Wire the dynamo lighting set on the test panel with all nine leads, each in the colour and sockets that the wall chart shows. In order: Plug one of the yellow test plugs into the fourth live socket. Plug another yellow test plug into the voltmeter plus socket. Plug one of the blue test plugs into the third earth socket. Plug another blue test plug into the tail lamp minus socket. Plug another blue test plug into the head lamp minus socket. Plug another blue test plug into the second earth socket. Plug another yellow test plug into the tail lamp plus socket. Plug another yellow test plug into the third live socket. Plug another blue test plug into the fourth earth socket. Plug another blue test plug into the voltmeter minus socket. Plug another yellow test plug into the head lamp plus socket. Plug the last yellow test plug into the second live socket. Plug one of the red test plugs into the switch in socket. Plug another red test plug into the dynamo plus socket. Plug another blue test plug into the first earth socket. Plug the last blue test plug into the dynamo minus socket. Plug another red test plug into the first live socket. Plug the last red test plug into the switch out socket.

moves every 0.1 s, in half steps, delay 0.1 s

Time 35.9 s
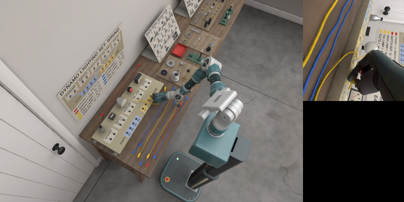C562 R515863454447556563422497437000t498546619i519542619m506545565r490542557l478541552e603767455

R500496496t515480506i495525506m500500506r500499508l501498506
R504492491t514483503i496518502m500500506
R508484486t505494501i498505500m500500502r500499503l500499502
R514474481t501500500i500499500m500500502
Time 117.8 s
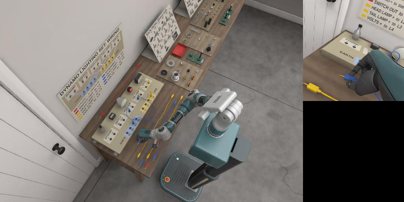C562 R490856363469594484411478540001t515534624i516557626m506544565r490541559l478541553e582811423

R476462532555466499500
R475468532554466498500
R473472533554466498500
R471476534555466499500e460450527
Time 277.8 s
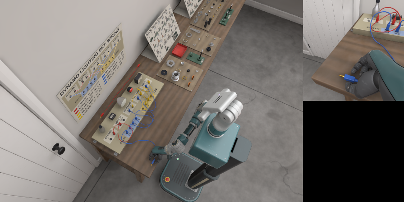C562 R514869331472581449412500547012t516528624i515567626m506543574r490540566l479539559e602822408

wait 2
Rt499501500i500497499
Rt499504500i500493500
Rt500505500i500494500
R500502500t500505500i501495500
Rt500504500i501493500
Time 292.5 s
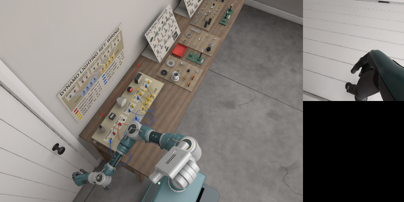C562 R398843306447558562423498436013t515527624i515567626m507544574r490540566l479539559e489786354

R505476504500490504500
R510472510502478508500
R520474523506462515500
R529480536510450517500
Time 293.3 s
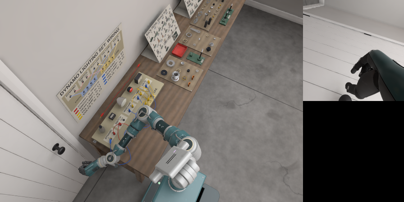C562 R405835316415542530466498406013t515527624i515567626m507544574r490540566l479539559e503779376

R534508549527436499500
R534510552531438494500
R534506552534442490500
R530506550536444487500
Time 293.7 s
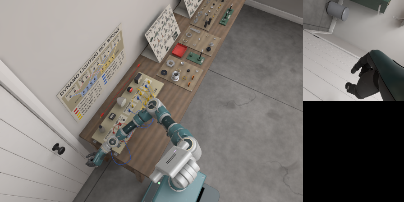C562 R412836325409540498509516402013t515527624i515567626m507544574r490540566l479539559e516778386

R528504546539446483500
R527504544541448479500
R527504544543452478500
R526506543545456475500
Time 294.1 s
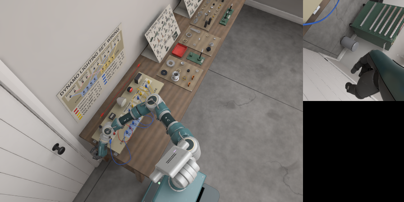C562 R419838334419554478547538420013t515527624i515567626m507544574r490540566l479539559e515769389

R525506541548460471500
R524506539549464468500
R523506537550468467500
R524508535554470465500e433450455
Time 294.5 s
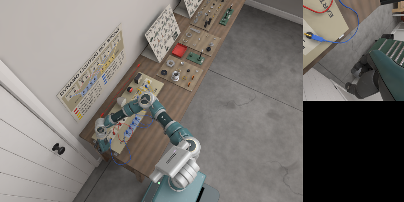C562 R425841343438576479574547452013t515527624i515567626m507544574r490540566l479539559e505757386

R524510535556474464500e430458445
R523514533555480463500e429470434
R523516529555484463500e433494430
R521520525557486463500e441524427
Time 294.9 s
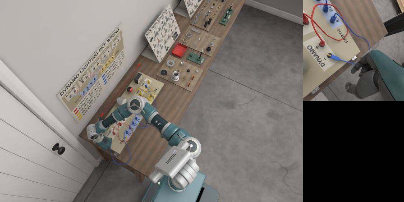C562 R431844352462592502591538483013t515527624i515567626m507544574r490540566l479539559e492749376

R520526523559490462500e451556424
R517530518557496463500e456580417
R514534508554500465500e459584402
R510534501548500471500e465584396
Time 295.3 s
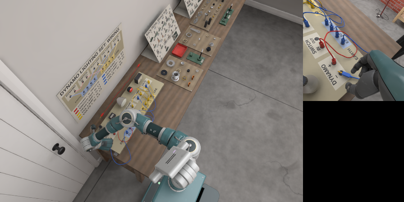C562 R436850359486592537599516500013t515527624i515567626m507544574r490540566l479539559e482758362

R504530495538500479500e480580403
R504526495526502485500e493572422
R504518495514502492500e499550448
R505510497e501528477
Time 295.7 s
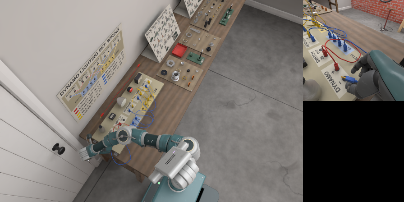C562 R437856360499582558600501501013t515527624i515567626m507544574r490540566l479539559e478773344

R503504498
hold
hold
hold
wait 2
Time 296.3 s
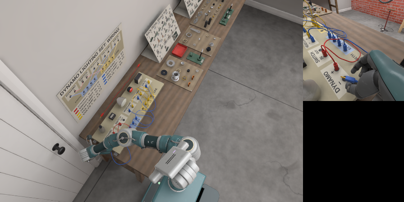C562 R437857360499581558600500501013t515527624i515567626m507544574r490540566l479539559e478776342

R503496496
hold
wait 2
R506500499
R509504500
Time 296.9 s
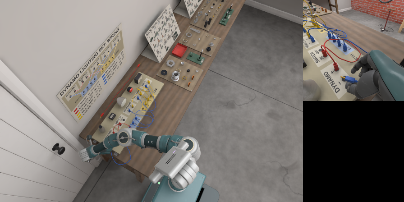C562 R437857360499581558600500501013t515527624i515567626m507544574r490540566l479539559e478776342

R510506501499498498500
R510506501e506516503
R509506500499498498500e508518502
R506510499e505518493
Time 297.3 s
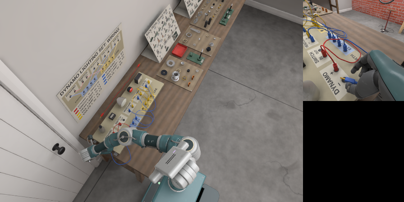C562 R439858361499581558600499502013t515527624i515567626m507544574r490540566l479539559e479777343

R503510498e502516487
R503510496e501518486
R503510496
R503512496
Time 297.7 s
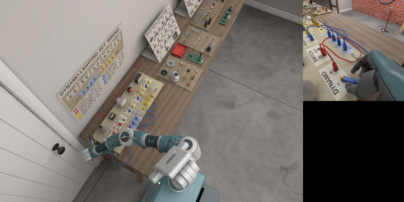C562 R439860361499582558600499502013t515527624i515567626m507544574r490540566l479539559e480780343

R502510499
R503510498
R503510498e504520482
R503498498e500502496
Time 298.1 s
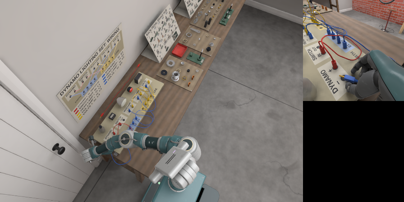C562 R439862361499582558600499502013t516527624i515567626m507544574r490540566l479539559e480782340

Re496496500
hold
hold
hold
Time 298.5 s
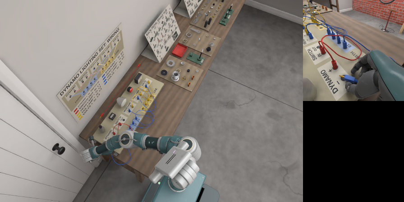C562 R439862361499582558600499503013t516528624i515567626m507544574r490540566l479539559e480782340

hold
Rt500502500i500497500
Rt499504500i500495500
Rt499505500i500495500
Rt499504500i500494500
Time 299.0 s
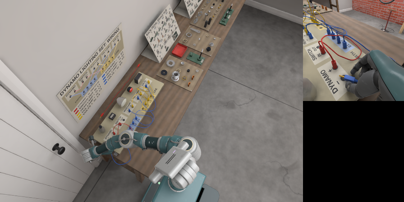C562 R439862361499582558600499502009t516530624i515564626m507544574r490540566l479539559e481782341

Rt499504500i500494500
Rt500505500i501494500
Rt500505500i501494500
Rt500502499i501496499
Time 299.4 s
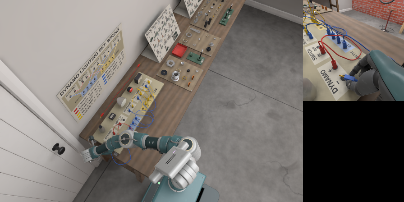C562 R439862361499582558600499502002t516533625i516558626m507544574r490540566l479539559e480781341

Rt500507497i501491496m500500498r500500499l500500499
Rt500511496i502488495m500500497r500500497l500500497
Rt500507498i501493498m500500497l501500497
Ri501494498m500500497r500500497
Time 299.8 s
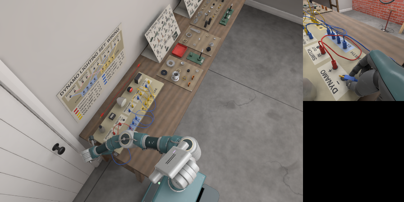C562 R439862361499582558600499502001t515534624i516556625m507544572r490540564l478539557e481782341

Rm500500497r500500497l501501498
Rm500500497l500500498
Rm500500497r500500497l500500498
hold
Rm500500497r500501498l500501499
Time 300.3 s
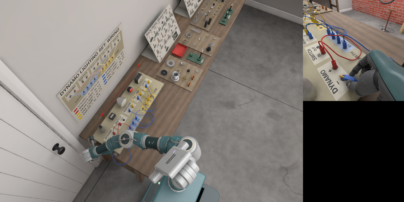C562 R439862361499582558600499502002t515533624i516556626m507544568r490540560l479540554e481782341

hold
R503494496500502500500e504506500
R503490494497504504500e506502515
R503482494490514515500t501507498r500501499l500500499
R504474495481526524500
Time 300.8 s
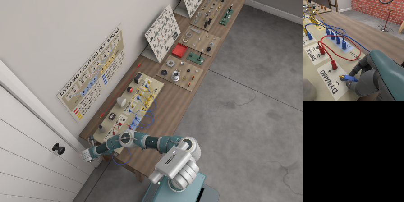C562 R439862360500582557600500501002t515534624i516556626m507544565r490541559l478541553e481782342

R505470497473536533500t501508498i501493498r500501499
R505468497469540538500
R505466497468542541500t501509497i501491497m500500499l501501499
R506466499468542541500t502510497i502489496r500501499
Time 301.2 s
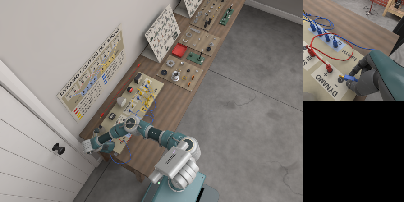C562 R439856359492590543595519477001t515534624i516557626m507544565r490542558l478541552e488776361

R505466502466542542500t501511497i502488496m500501498l500501499
R506466503466542542500t501513496i502487495r499501498e590506578
R507468508466544542500t501514495i502486494
R508472510468544541500t502514495
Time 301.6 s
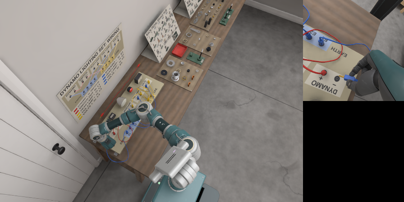C562 R440849359476593527575535444001t515534624i516556626m507545563r490543557l478542551e504774380

R506474515468542541500i502486495
R507478517468540541500
R507488521466542542500t501512496i502487495
R507500521466542542500t502513496i503485495
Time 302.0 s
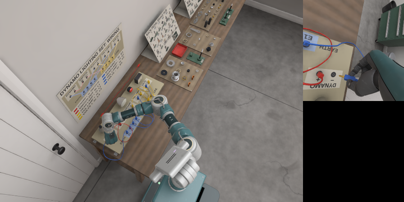C562 R440844362456588516543537417001t516535624i516556626m507545563r489543556l478542551e525776391

R507516517468542541500
R507528508468540541500t502514496
R507534501468540541500
R505534497470540540500
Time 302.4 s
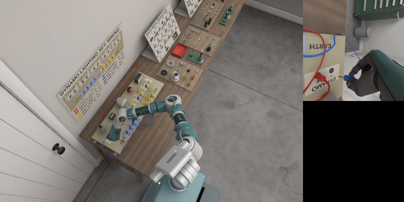C562 R440845366436576513506522403001t516534624i517556626m507545563r489543556l478542551e544781393

R504528495474536535500
R503524494478530531500
R503518496487518518500t502512496i501488495
R503512496496508509500t502513495i501486494
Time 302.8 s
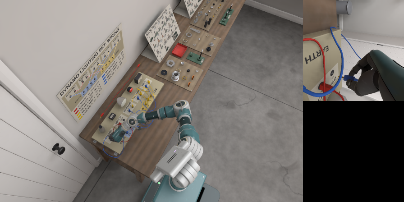C562 R441850366423561518478500403001t516535624i517556626m507545563r489543556l478542551e557791388

Rt503512496i501488495
Rt502507498i500492497
R500498496500500500500t502506499i501494498r500500501
Rm500499501l501499501
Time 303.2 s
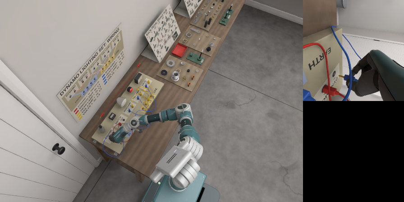C562 R441852366421559519474497403001t516534624i516556626m507545563r489543556l478542551e559794386

R501500497t501507498i501494498
R501504497501500502500t500507498m500499502r500500501
R500508496502500503500
R499510494504500503500
